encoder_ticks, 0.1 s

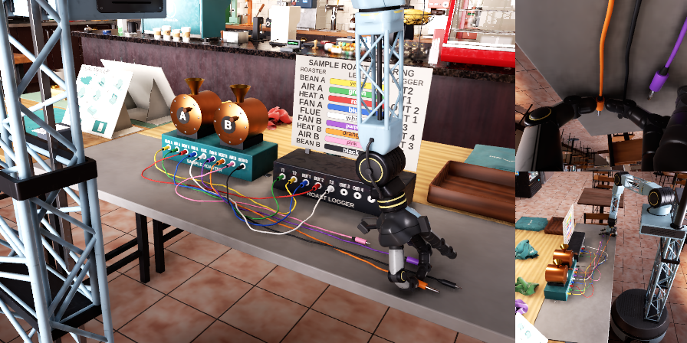R joints 50 87 -1 86 43 -19 -89, 459 -580 9, 5 -41 -91, 99 -7 9, 12, tips 0 -19 158, 30 124 157, 0 17 160, -30 121 161. Torso joints 826. Base. Camera -430 -820 586, 73 58 -36, 62 -78 3
2617,3035,2042,3025,2540,1837,1033,12,0,-19,158,30,124,157,0,17,160,-30,121,161,826,0,0,2048

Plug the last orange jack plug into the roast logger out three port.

2617,3035,2042,3025,2540,1837,1033,5,0,-16,158,30,124,157,0,12,160,-30,125,157,826,0,0,2048
